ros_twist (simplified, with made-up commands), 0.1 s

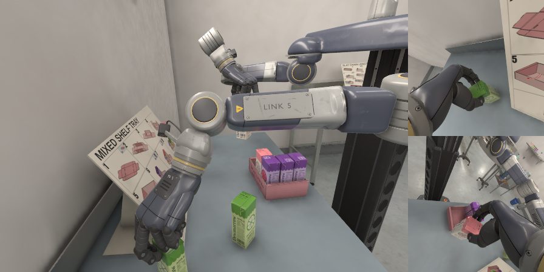R 384 -161 1136, 1 0 -100, -54 84 0, 34, tips 15 19 124, 24 68 125, 6 68 125, -10 43 56, -22 42 51. L 739 123 996, 0 0 -100, -92 -40 0, 34, tips 15 -21 124, 24 -70 125, 6 -70 125, -10 -40 60, -21 -40 55. Base. Camera 754 389 1293, -34 -87 -37, -92 39 -7

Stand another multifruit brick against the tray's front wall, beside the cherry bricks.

right_twist: {linear: {x: -0.155, y: 0.206, z: -0.002}, angular: {x: -0.01, y: 0.04, z: 1.21}}
right_gripper: {position: 0.019}
right_thumb: {thumb_x: 0.000, thumb_y: 0.000, thumb_z: 0.000}
right_index: {index_x: 0.000, index_y: 0.000, index_z: 0.000}
right_middle: {middle_x: 0.000, middle_y: 0.000, middle_z: 0.000}
right_ring: {ring_x: 0.000, ring_y: 0.000, ring_z: 0.000}
right_little: {little_x: 0.000, little_y: 0.000, little_z: 0.000}
left_twist: {linear: {x: 0.002, y: 0.001, z: 0.168}, angular: {x: 0.00, y: 0.00, z: 0.00}}
left_gripper: {position: 0.020}
left_thumb: {thumb_x: 0.000, thumb_y: 0.000, thumb_z: 0.000}
left_index: {index_x: 0.000, index_y: 0.000, index_z: 0.000}
left_middle: {middle_x: 0.000, middle_y: 0.000, middle_z: 0.000}
left_ring: {ring_x: 0.000, ring_y: 0.000, ring_z: 0.000}
left_little: {little_x: 0.000, little_y: 0.000, little_z: 0.000}
cmd_vel: {linear: {x: 0.000, y: 0.000}, angular: {z: 0.00}}
